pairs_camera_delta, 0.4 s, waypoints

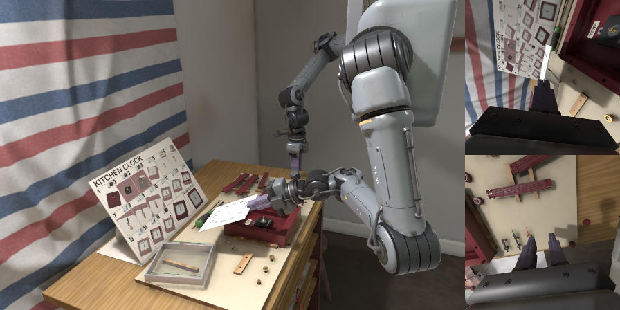R 252 56 1377, 6 93 37, 45 -36 82, 26. L 59 150 1042, -83 33 45, 45 87 20, 1. Base. Camera 697, -6 -93 -37

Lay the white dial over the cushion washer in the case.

R: position x=+0 y=+0 z=+0 | L: position x=+80 y=-31 z=+70 rotation rx=-0.9 ry=+6.9 rz=-2.3 grip=-1
